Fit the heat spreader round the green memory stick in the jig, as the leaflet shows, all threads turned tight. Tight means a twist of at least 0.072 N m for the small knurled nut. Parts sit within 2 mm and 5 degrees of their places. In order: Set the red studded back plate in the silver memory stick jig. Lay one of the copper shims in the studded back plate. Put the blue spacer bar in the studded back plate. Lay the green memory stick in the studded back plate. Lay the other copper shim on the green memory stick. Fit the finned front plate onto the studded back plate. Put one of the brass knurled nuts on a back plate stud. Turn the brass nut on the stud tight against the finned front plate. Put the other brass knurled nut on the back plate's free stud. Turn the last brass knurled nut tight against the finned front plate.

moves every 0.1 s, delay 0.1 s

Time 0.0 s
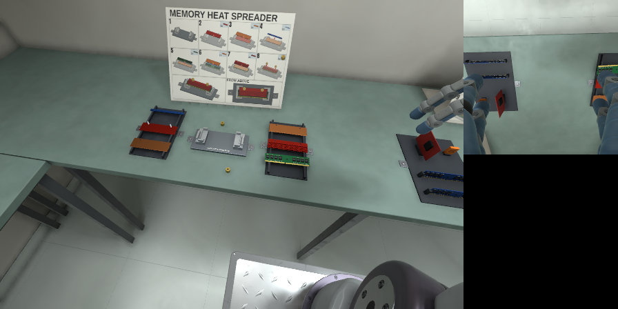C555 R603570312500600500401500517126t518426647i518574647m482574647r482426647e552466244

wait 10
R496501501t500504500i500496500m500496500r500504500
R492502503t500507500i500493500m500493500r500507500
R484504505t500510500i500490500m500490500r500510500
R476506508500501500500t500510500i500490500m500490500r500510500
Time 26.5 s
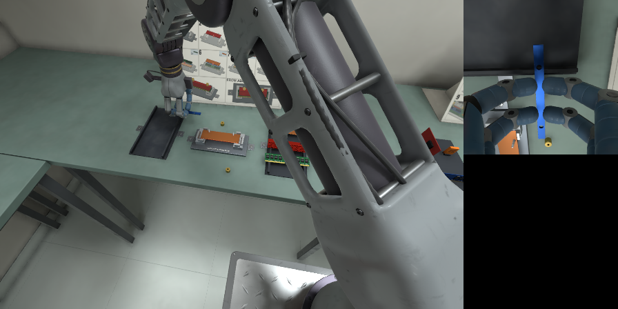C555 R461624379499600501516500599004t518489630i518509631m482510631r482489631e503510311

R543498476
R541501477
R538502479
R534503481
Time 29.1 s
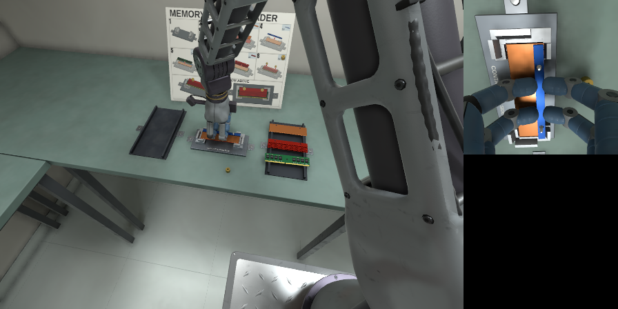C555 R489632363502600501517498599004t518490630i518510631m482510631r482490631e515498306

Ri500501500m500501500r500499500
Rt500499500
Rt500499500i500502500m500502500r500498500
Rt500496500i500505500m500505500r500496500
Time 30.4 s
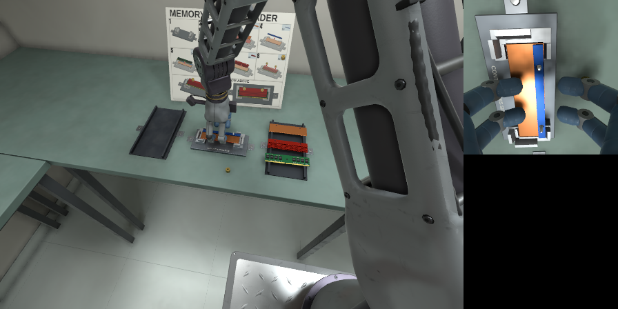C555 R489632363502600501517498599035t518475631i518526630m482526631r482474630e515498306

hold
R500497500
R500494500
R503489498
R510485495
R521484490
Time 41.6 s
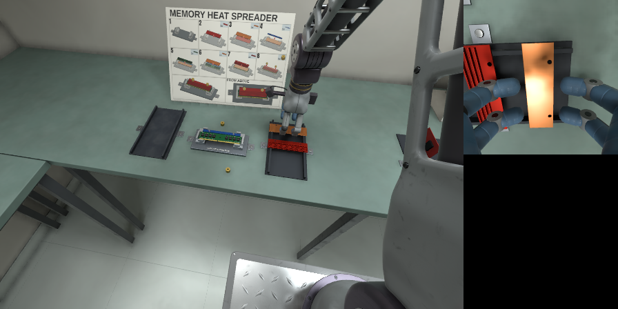C555 R545630369500600500517500598040t518472630i518528630m482528630r482472631e546493310

hold
hold
R501505501500499500500
R501509502
R501511501
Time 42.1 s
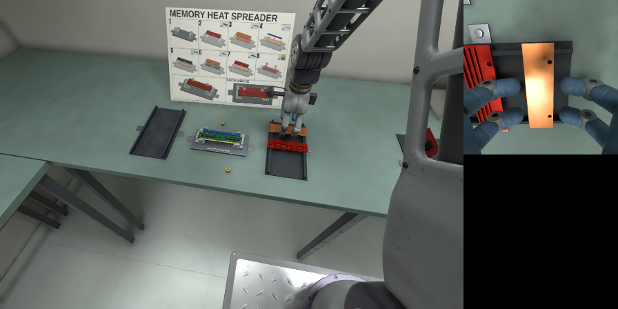C555 R545631369500600500517500599040t518472630i518528630m482528630r482472631e546495311

R500509501
R500508501
R500505500
hold
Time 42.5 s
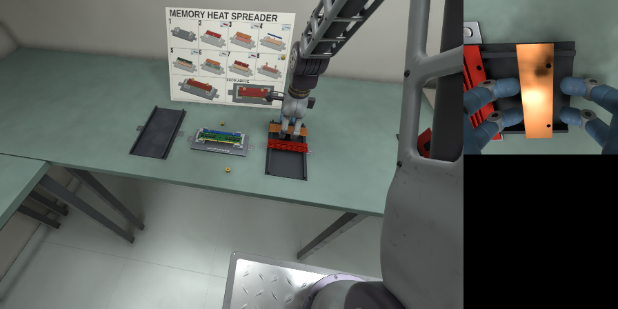C555 R545634370500600500516500599040t518472630i518528630m482528630r482472631e546497313

hold
hold
Rt500506500i500497500m500497500r500504499
Rt500507500i500495500m500495500r500505499
Rr500505500
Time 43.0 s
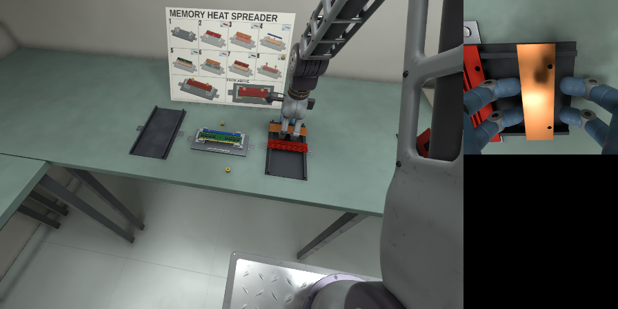C555 R545635370500600500516500599036t518475630i518527630m482527630r482474631e546497313

Ri500495500m500495500r500505500
Rt500496500i500501500m500495500r500505500
Rt500496500r500499500
Rt500498499i500497499m500498499r500502499
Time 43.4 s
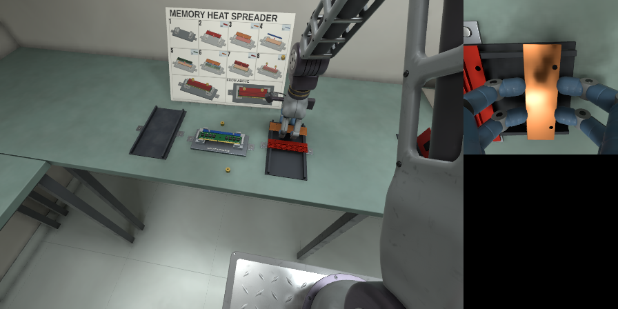C555 R545635370500600500517500599034t518475631i518525631m482522631r482477631e546497313

Rt500503499i500493498m500495498r500506498
Rt500504499
R500501500r500506498
hold
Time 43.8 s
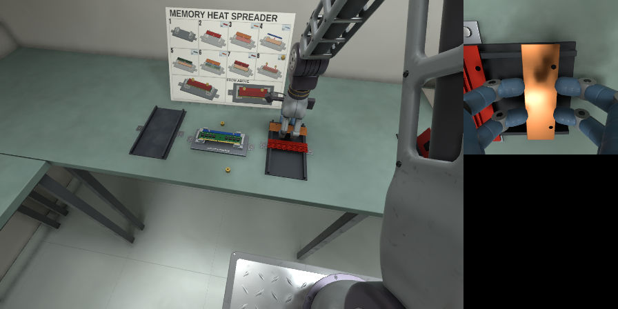C555 R545635370500600500517500599029t518477630i518522630m482522630r482477630e546497313

hold
R500500500
R500496500
R497491500
R492486499
R483484497
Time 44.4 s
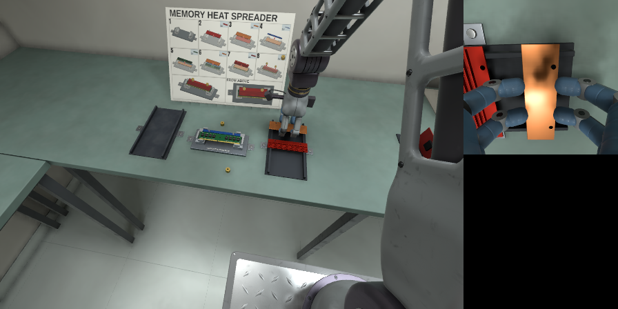C555 R544632370500600500516500599029t518477630i518522630m482521630r482477630e546495312

R472485495
R463488493
R456491492
R453493492
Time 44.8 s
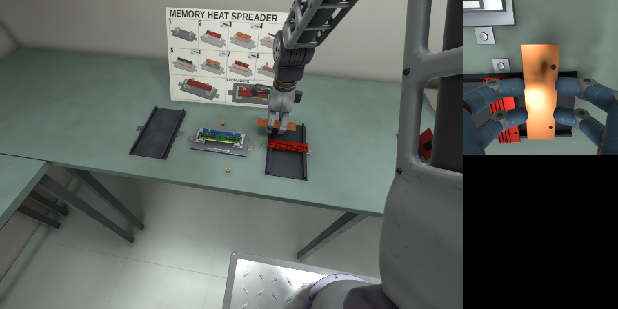C555 R531626367500600500516499599029t518477630i518522630m482521630r482477630e540492307

R452496492
R452498491
R452499491
R454501492
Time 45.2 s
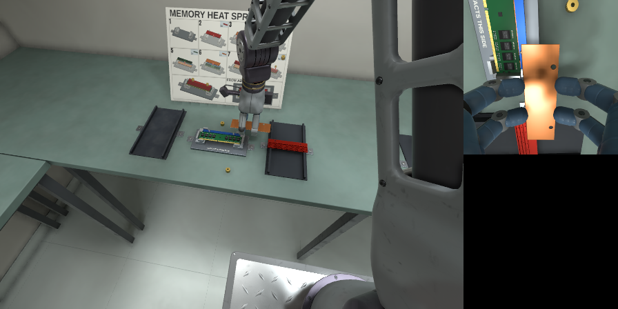C555 R510625363501600500517499599029t518477630i518522630m482521630r482477630e529491304

R458503493
R465504494
R473505495
R481506496
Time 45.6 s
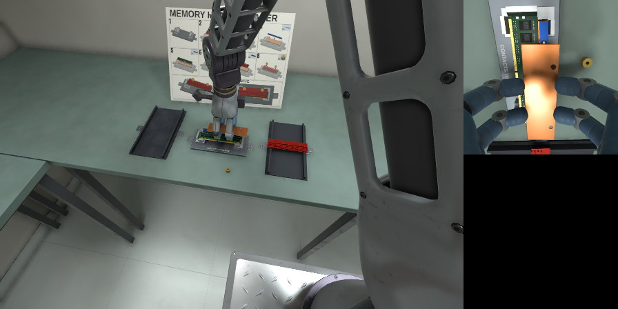C555 R493626360501600500517499599029t518477630i518522630m482521630r482477630e519493303

R489506498
R495504500
hold
R500500500
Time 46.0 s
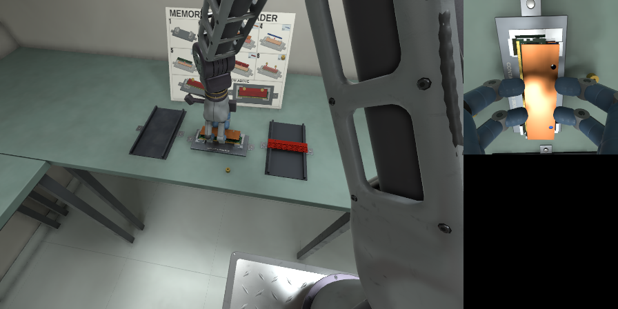C555 R489628360500600500517500599029t518477630i518522630m482521630r482477630e516495303

hold
Rt500502499
R500500500500499500500
R500502500499498501500
R500503500499498501500
R500504500
